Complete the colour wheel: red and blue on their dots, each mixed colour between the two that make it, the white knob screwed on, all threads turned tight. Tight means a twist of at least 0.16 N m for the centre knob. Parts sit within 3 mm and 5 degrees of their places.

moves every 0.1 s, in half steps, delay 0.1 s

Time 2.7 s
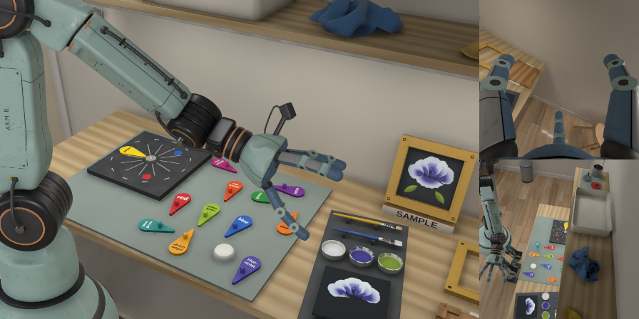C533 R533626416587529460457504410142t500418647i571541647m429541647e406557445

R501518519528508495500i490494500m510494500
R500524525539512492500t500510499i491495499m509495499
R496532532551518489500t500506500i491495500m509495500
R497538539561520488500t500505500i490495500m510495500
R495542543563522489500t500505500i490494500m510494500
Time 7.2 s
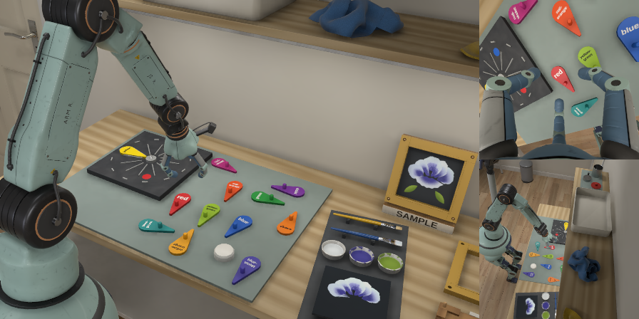C533 R463696539512593534492535407068t500458647i536521647m463521647e426569473

R464538483475438496500
R475528484481454497500
R483520489486468497500
R492510493491482500500
hold
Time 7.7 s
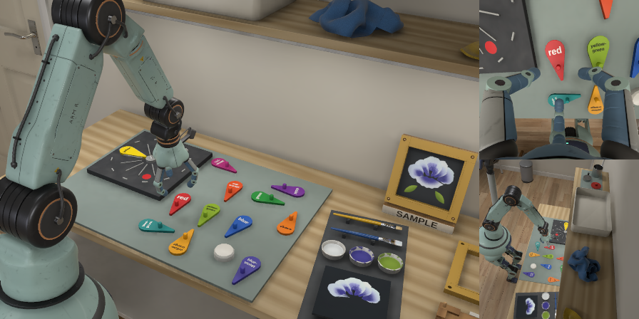C533 R454706535503599516543513411068t500458647i537521647m463521647e427573481

hold
R500500500
hold
R499500502497498501500
R500502504495492504500
R503518511492484507500
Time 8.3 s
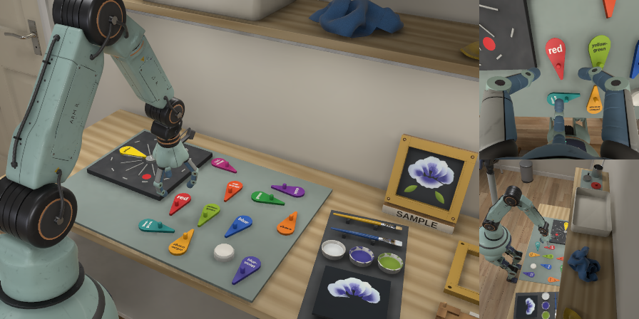C533 R453706535502599514545512412068t500458647i536521647m463521647e427573481

R503540515488478509500
R503546515490482510500
R501540510493488508500
R500526504495494504500
R499514502
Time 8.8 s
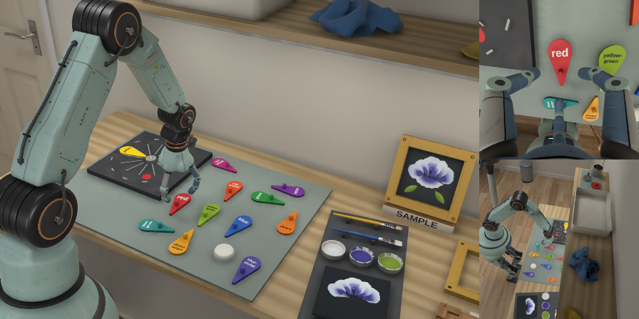C533 R454714538493600505557509418068t500458647i537521647m463521647e433582490

R500508500
hold
hold
Rt500501500i499499500m501499500
R500504500500496500500t500512500i490494500m510494500
R502508501500494500500
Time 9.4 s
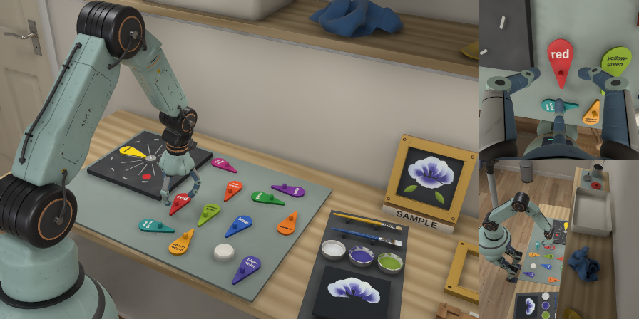C533 R453717538491600504559508419068t500458647i536521647m463521647e434583492

R502514501500496500500t500512500i490494500m510494500
R500522500500496500500t500513500i490494500m511494500
R500526500t500512500i490494500m510494500
R500528500t500513500i489494500m511494500
R500520500i489494500m511494500
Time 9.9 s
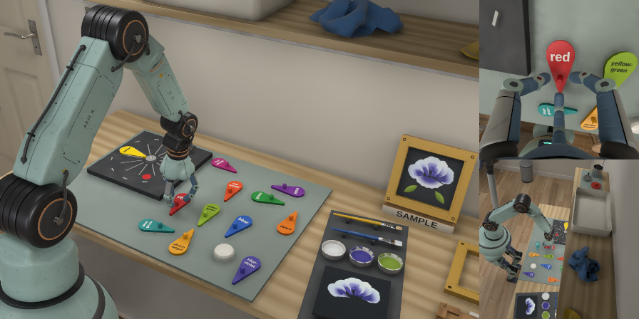C533 R454722538491600503562508422032t500478647i522513647m478513647e435586494

R499512502t500506500i495497500m505497500
R500506500t500504500i495497500m505497500
Rt500503499i497498499m503498498
Rt500506497i494496497m507496496
Rt500509495i491495494m510494494
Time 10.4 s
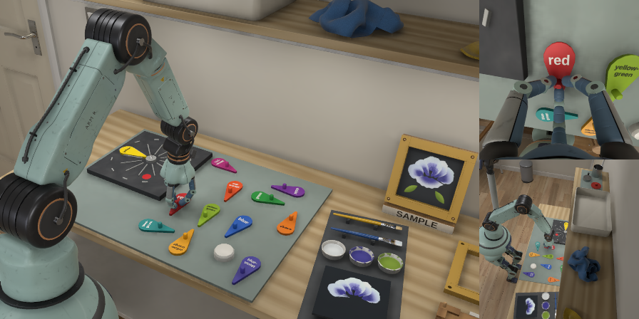C533 R454725538491600504562508422010t500487647i511507646m488507647e436588495

Rt500507496i492495495m508495495
Rt500507497m508495496
R500498500t500507497i492495496
R500484500
R499468502501496498500t500508496
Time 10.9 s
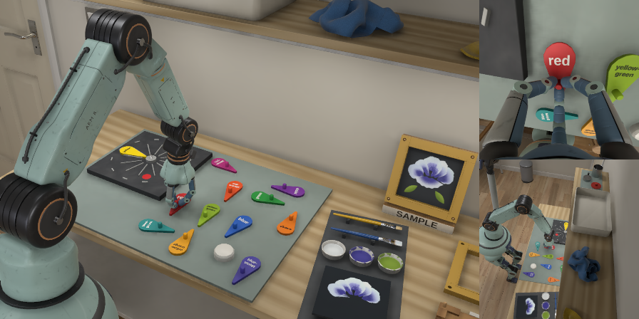C533 R454725538491600503562508422007t500488646i510506645m490506645e436588496

R494458506504482497500
R489456512506464494500
R485460519507444488500
R482464524509428484500
R480472528510422482500
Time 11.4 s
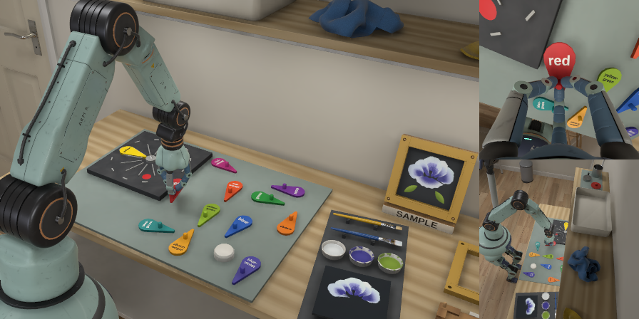C533 R451714541497600506585506447007t500488646i510506645m490506645e431582491

R480476528510420482500
R478482527510420482500
R479484530507420483500
R478486531504420484500
R477488533501418485500
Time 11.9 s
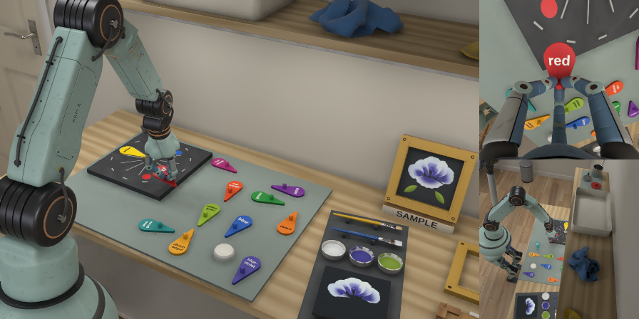C533 R446708548505599514599493514007t500488646i510506645m490506645e425578489

R478490531499422486500
R478492531499420486500
R478494531498418483500
R478494531498420483500
R479496534497420485500
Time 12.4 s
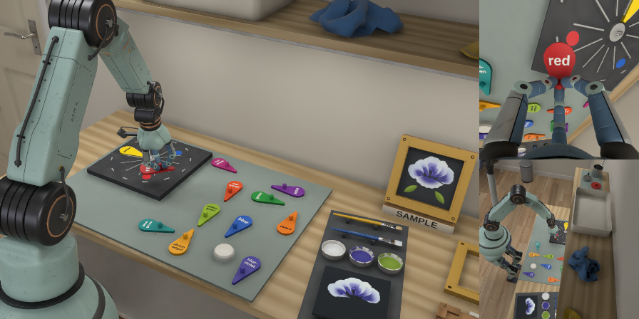C533 R440706558507598518553481583007t500488646i510506645m490506645e421578491

R479498534495418484500
R477500533492418485500
R477502533490420485500
R479504534487420486500
R480508532482420488500
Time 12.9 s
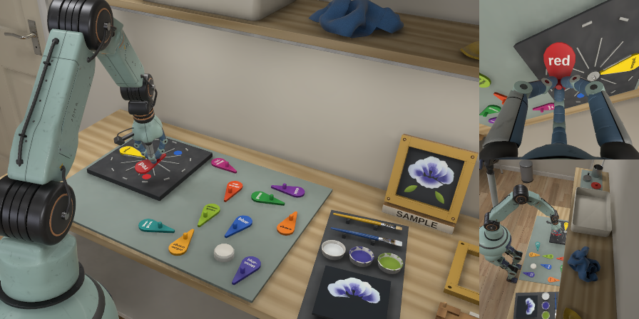C533 R434706568507598516477486596007t500488646i510506645m490506645e418581496

R477510533475422491500
R480512532473426492500
R483514527476438494500
R486516522481450497500
R490520515487468500500
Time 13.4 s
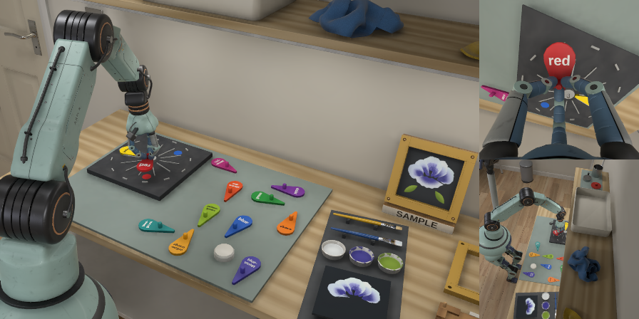C533 R429709576508600499421508561007t500488646i510506645m490506645e415592506

R493522512491484500500
R495518509496494498500i492494495m508494495
R498514504498498499500
hold
R500504500
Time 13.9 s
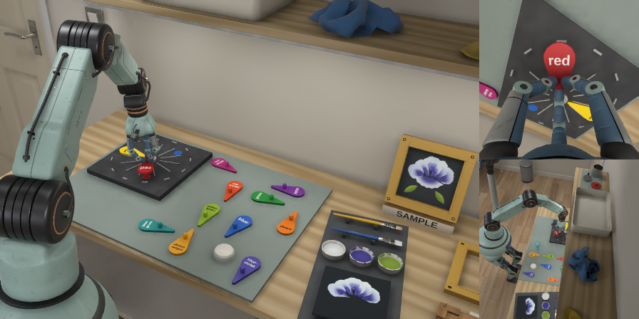C533 R427713578509599493414512550007t500488646i510506645m490506645e414599512

hold
hold
hold
R501512498496500503500
R499524497494500503500
R499526497495502504500
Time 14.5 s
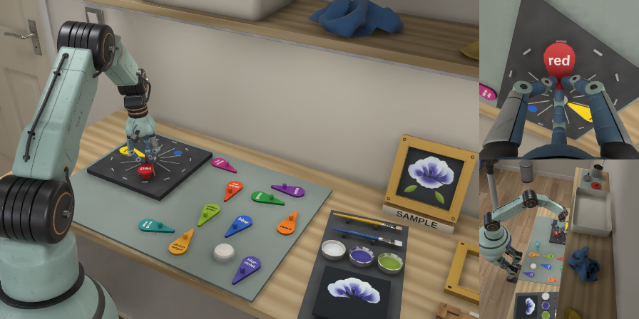C533 R427715577509599492414511550007t500488646i510506645m490506645e414600513

R501520498
R501516498
R499510502
R501506507
R500504512503500499500
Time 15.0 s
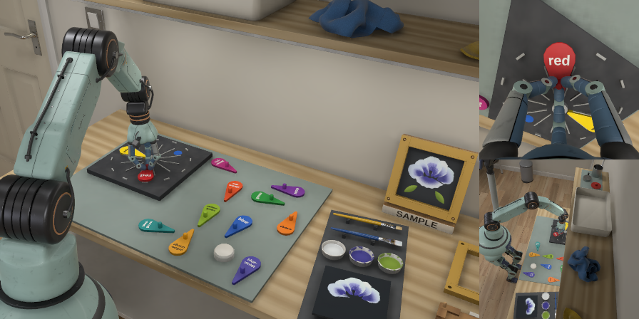C533 R427720577507599490415511551007t500488646i510506645m490506645e415604515

R500504509506500501500
R501506503507500499500
R501504498507500499500
hold
hold
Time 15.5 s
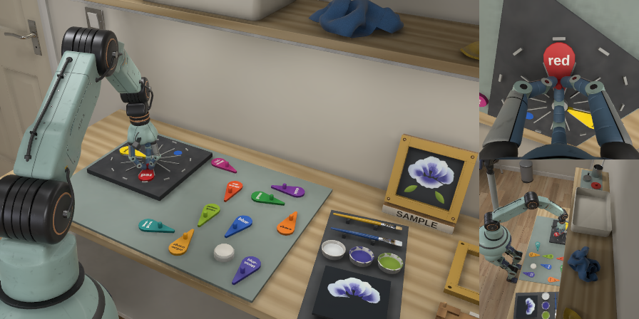C533 R427720579507600495415508551007t500488646i510506645m490506645e415603514

R500502500t500506497i494495496m505496497
Rt500502499i498498499m502499499
R500498500t500499500i501501500m499501500
R500494500t500497500i503502500m497502500
R501482498t500495500i504502500m496502500
R505470496503500499500t500483500i516509501m484509501
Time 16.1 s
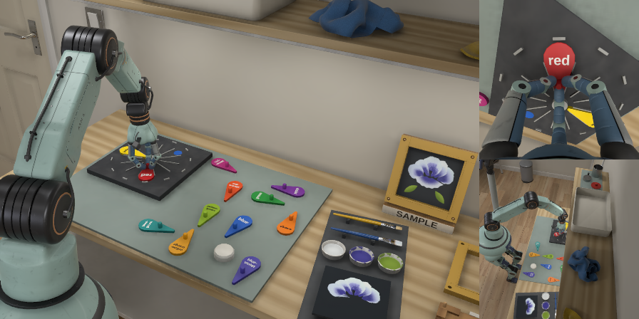C533 R427720579507600496415508551011t500486646i511507645m489507645e415603514

R520464479512506500500t500482500
R540464460522512501500t500487500m488507501
R561468438531520501500
R576476423536524501500
R582486417530526500500i501501500
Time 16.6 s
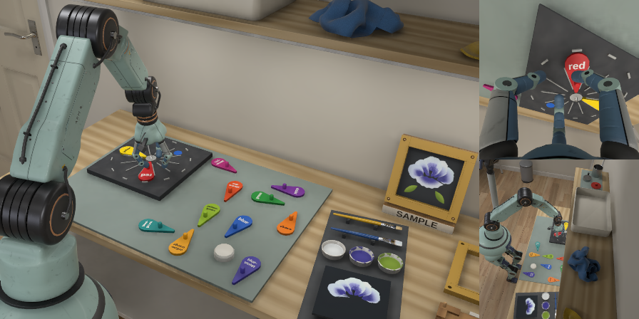C533 R438711569507599514421497561047t500468646i527516646m473516646e419588502

R583492418517526498500
R585496419507526499500
R584498421499526502500m499500500
R583502422496524503500
R584506421495524502500
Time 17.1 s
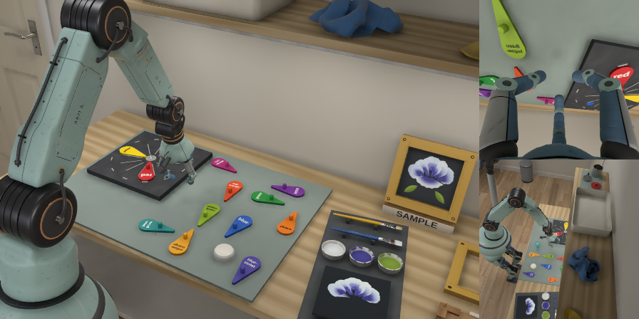C533 R461709546512597523438489578048t500468646i528516646m472516647e428578487

R583508422492524502500
R583510422486526504500
R585514423479526509500
R584520425474524515500
R569522440476520514500
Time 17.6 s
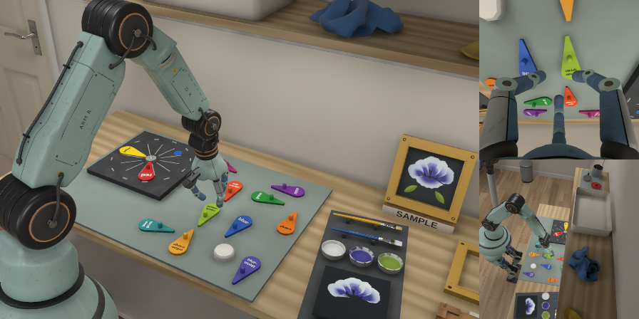C533 R482711526511599511457495590048t500468646i528516646m472516647e440579481

R553524454480516512500
R536524467486510508500
R523524478
R513518489497502501500
R505510496
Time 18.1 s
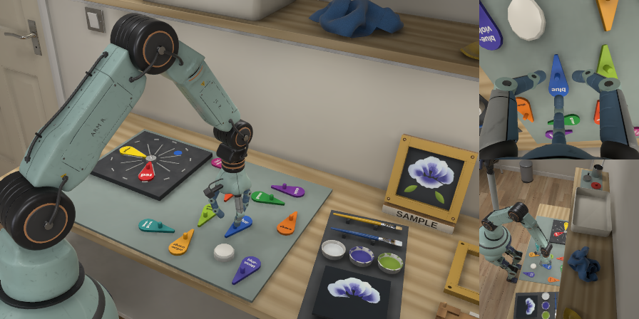C533 R495718514501600495468505595048t500468646i528516646m472516647e451587482

R500506500
hold
hold
R500500500
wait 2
R503512499500494500500t500512500i490494500m510494500
R503522499500490500500
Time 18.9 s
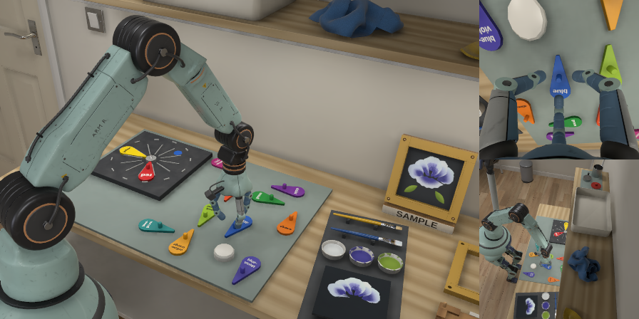C533 R495719513501600495469505595048t500468646i528516646m472516647e452588483

R504524502500492500500t500512500i490494500m511494500
R502520501500494500500t500512500i489494500m511494500
R500516500t500502499i497498499m503499499
R500510500t500506498i493495497m507496497
Rt500501499i498499499m502499499
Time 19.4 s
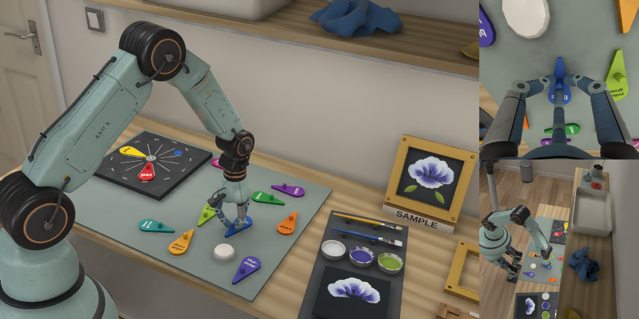C533 R496725513501600495463505593016t500485647i514508647m486508647e454591485

Rt500505499i495497498m506497498
Rt500506498i493496497m508496497
Rt500502501i499499501m501499501
Rt500499500i500500501m499500500
Rt500502499i496498498m504498498
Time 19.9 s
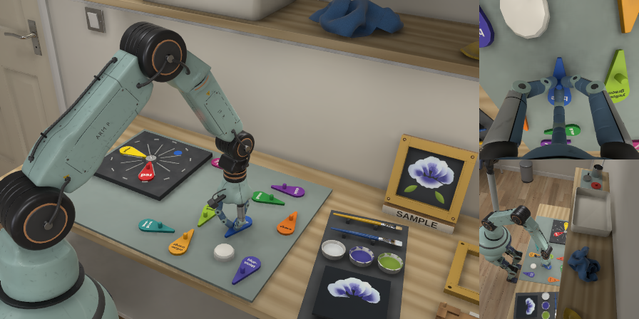C533 R496725513501600495463505593008t500488645i511506645m490506645e455592485

R500498500t500506496i491495494m509495494
R500486500
R498470504t500507497m508495496
R487458520506504497500i492496496
R471452541511506492500
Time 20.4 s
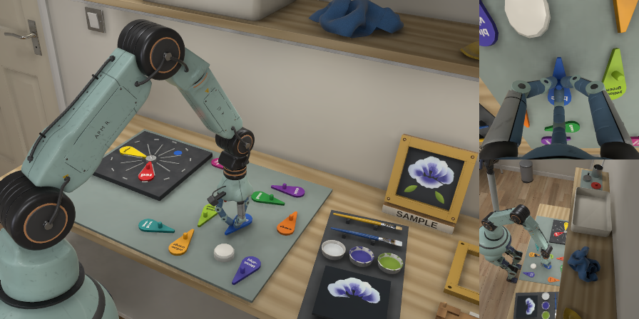C533 R496723513501600495463505593007t500488645i510506645m490506644e453590484

R455456566521508486500
R443462588530512482500
R439470595531512485500
R438476596530512491500
R438482596522512498500
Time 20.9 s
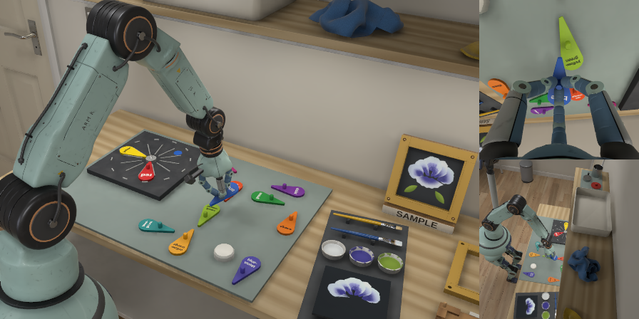C533 R484711534514598515471489595007t500488645i510506645m490506645e440580484

R438484601517512502500
R437488603515510506500
R435490603513510505500
R437494603512510507500
R437498603509510509500
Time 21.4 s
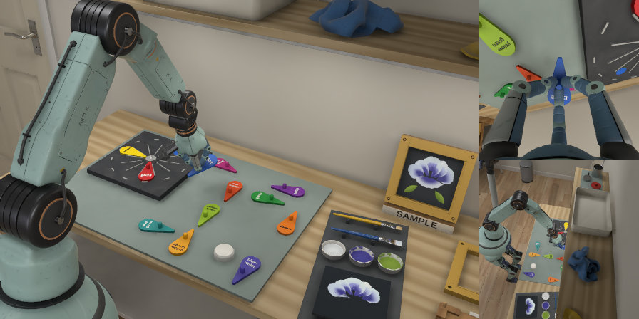C533 R467707562516594529482474595007t500488645i510506645m490506645e431582492

R436500604499510511500
R439504603486512513500
R444510599473512512500
R449514590466510511500
R461514572470508509500
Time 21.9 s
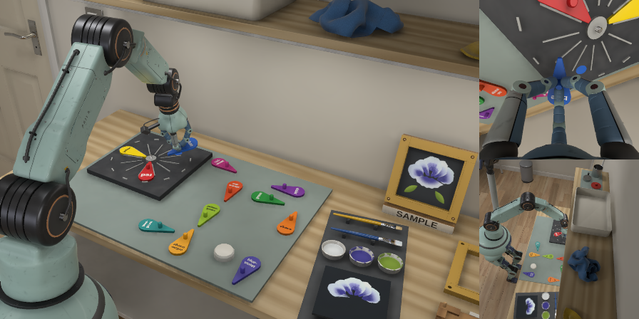C533 R450707589509598519495481598007t500488645i510506645m490506645e425597508

R474512547479506505500
R484514530487504502500i493494496
R489514519495500502500
R493514512
R496510507500500500500
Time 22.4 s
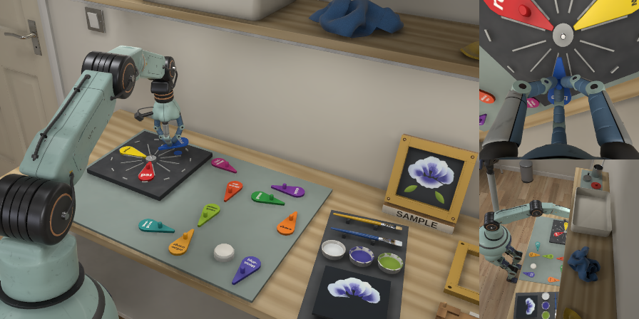C533 R442712601505600500500500600007t500488645i510506645m490506645e422620521

R498506504
R501502503
hold
hold
hold
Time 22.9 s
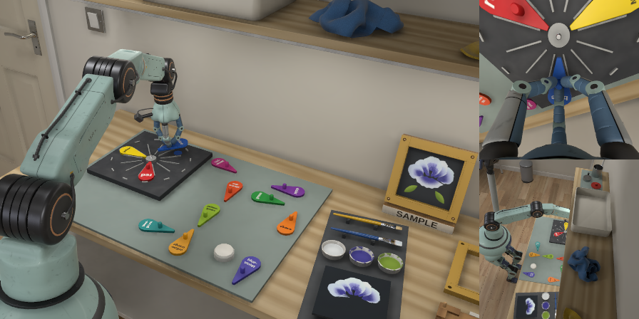C533 R442713602505600500500500600007t500488645i510505645m490506645e422623522

R501514498502502496500
R501526498501502494500
R500526500
R500524500500500496500
R503516499
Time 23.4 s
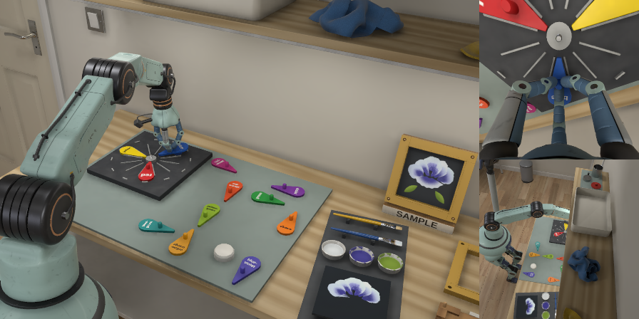C533 R442718602508600500501500600007t500488645i511505645m490506645e421624522

R501510498500500500500
R495504497
R489504494498500504500
R491506495497500505500i492496496
R498506499496500507500
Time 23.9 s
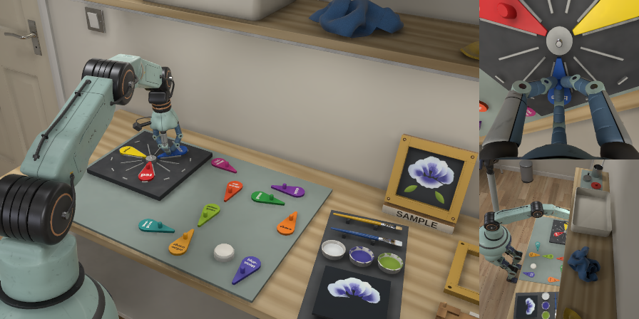C533 R441720602508600500501500600007t500488645i510505645m490506645e421625522

hold
R502504501498500504500
hold
hold
Rt500504498i494496497m506497497
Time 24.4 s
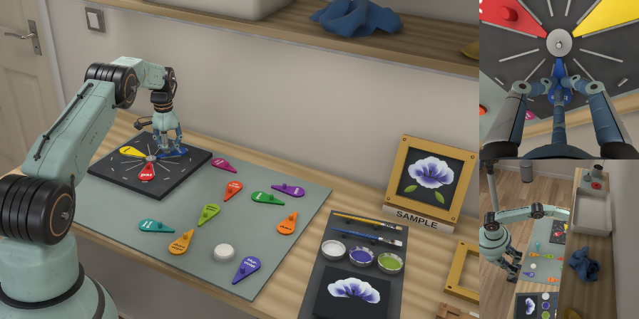C533 R441721601504600498501502600007t500488645i510506645m490506645e422627523

R500502500t500502499i498499499m502499499
R500498500t500499500i501501500m499501500
R500494500t500497500i503502500m497502500
R500482500t500495500i504502500m496502500
R504470497500502500500t500482501i516509501m485509501
R516468488507506499500t500483501m485508501
R533470477520512497500m488507501
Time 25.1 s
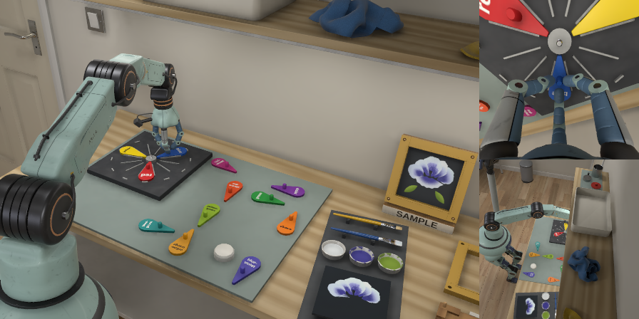C533 R441717601504600498502502600021t500481646i516509646m485509646e422625522

R550472463532518495500
R565476451542522493500
R578482440545526493500t500499500
R586488435541528492500m499500500
R591492433528530495500
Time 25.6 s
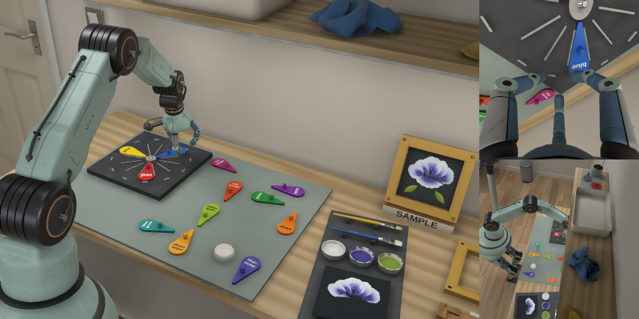C533 R456710591511595528519471594047t500468646i528516646m473516646e428598507

R595496434516532500500
R596500436508530502500
R598500437503530504500
R596504436500530504500
R596506436498530504500
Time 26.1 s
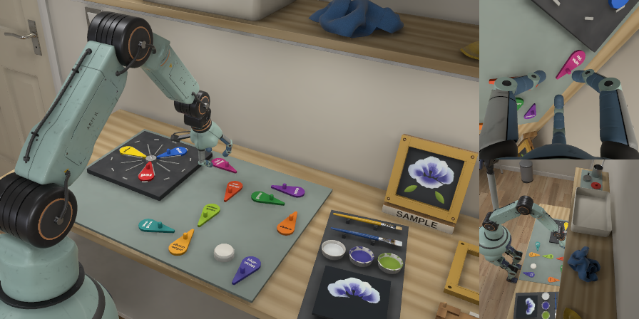C533 R482709573521590537544457579048t500468646i528516646m472516646e438590497

R598508437493530510500
R597512439484528516500
R598516442473528524500
R593518446468528530500
R574520456471524528500
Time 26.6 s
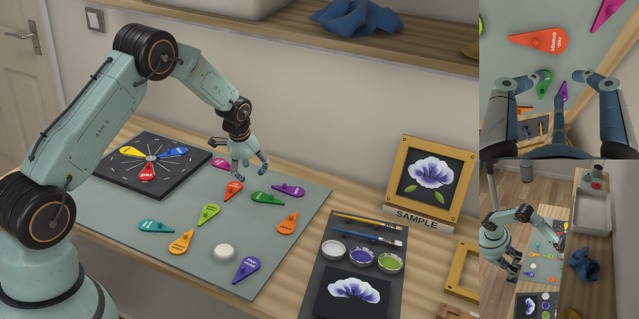C533 R509712556517596520569473568048t500468646i528516646m472516646e451597493

R555522466477518522500
R536520476485510515500
R525520484491504509500
R514518492
R506512497
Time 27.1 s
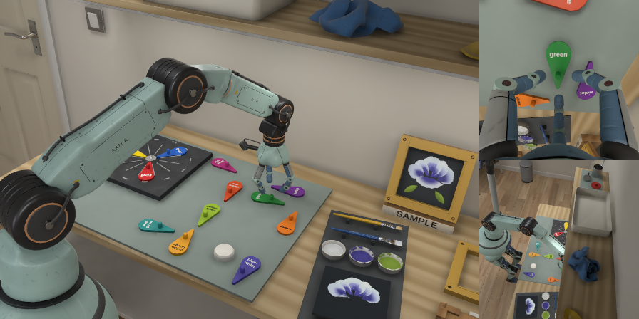C533 R523717546500600500581500559048t500468646i528516646m472516646e464615494

R501506498
R500502500
hold
hold
hold
R497510501500504500500t500511500i490494500m510494500
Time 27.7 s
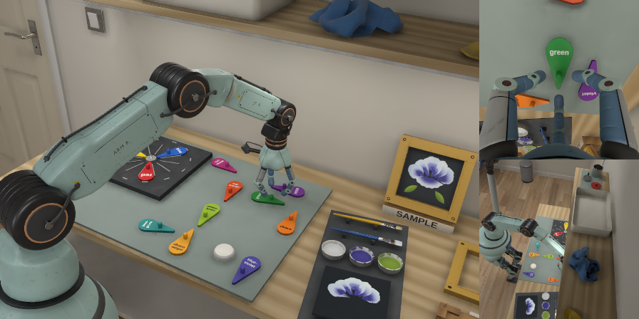C533 R524719546500600500580500559048t500468646i528516646m472516646e465617495

R495522502500506500500
R496526503500506500500t500512500i490494500m511494500
R497524501t500512500i489494500m511494500
R498516499t500501499i498499499m503499499
R500508500t500505498i493496497m507496497
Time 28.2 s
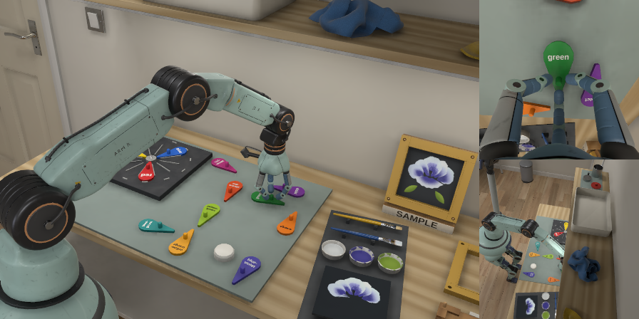C533 R523724546500600500583500556021t500482647i517509647m484509647e465619495

Rt500501499i498499499m502499499
R500502500t500506499i495497498m505497498
Rt500507498i492496497m508496497
Rt500507497i491495495m509495495
Ri492495496
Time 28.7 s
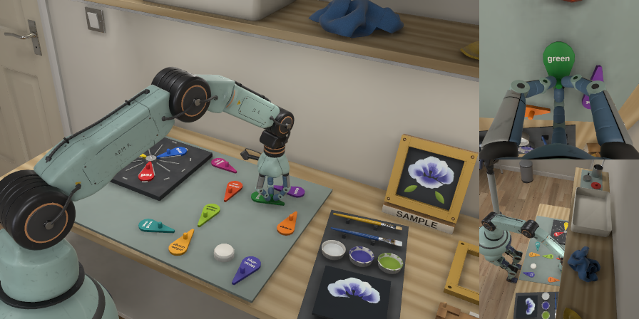C533 R523725546500600500583500556009t500487645i511506645m490506645e466620496

Rm507496496
R500498500t500505498
R500484500
R496470503501502498500
R479460514507508495500
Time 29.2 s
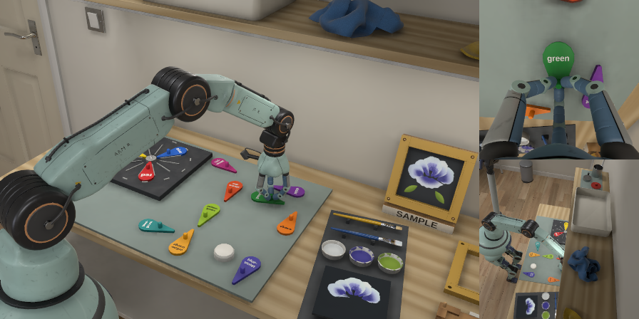C533 R523724546500600500583500556007t500487645i510505645m490505644e465619495

R456456526515516490500
R430456541526524482500
R411462554535532478500
R404470559538534484500
R404478559536532492500
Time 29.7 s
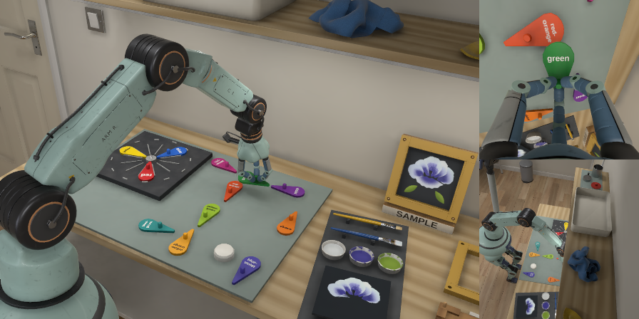C533 R509713556515597517590479538007t500487645i510505645m490505644e452599494

R406484560530530500500
R404486564522530510500
R404488564516528516500
R402490567515528518500
R406494565513528518500
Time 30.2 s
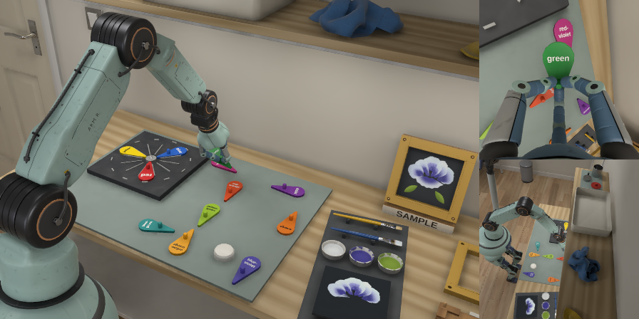C533 R482708574521591536597476504007t500487645i510505645m490505644e437590497

R403496566512528520500
R406496565509526521500
R403498566503528524500
R404502568493528526500
R405506569480528528500
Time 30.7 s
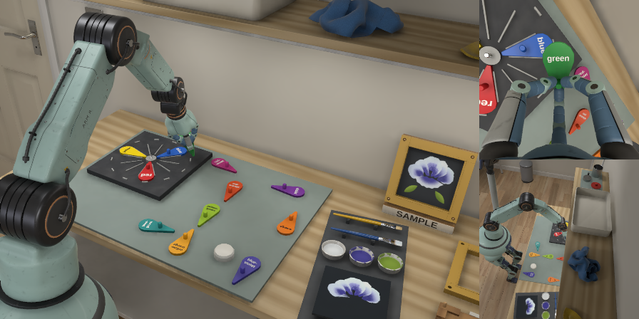C533 R456706592514591538597495477007t500487645i510505645m490505644e427593504

R412510566470528525500
R416514562465528522500
R436514547471522516500
R458512532479512509500
R473514520488506505500
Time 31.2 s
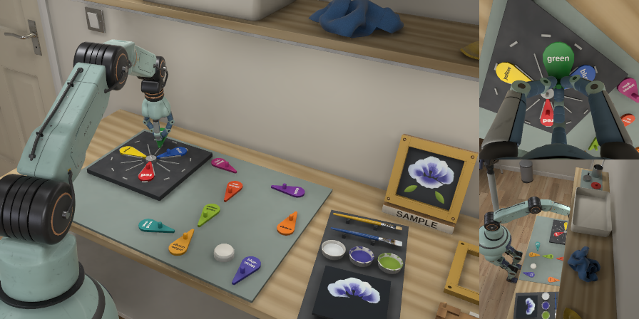C533 R433710608501599511588504452007t500487645i510505645m490505644e418616520

R482516513494502503500
R488512509
R495510504500500500500t500506497i493496496m506496497
R499506502
hold
